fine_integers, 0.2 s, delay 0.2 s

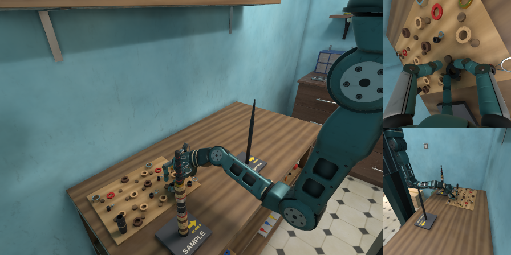R 548 23 47, 50 24 -83, -83 -16 -54, 31, tips 0 -20 151, 22 12 152, -22 13 152. Base. Camera 110 446 625, 53 -69 -49, -80 -60 -3
54846,2263,4663,-20346,16118,-3392,3071,0,-2038,15080,2163,1249,15234,-2217,1280,15222,0,0,0

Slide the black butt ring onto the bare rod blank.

54855,2269,5974,-20359,16092,-3384,1578,0,-2111,15077,1580,859,15034,-1557,903,14988,-22,0,-2
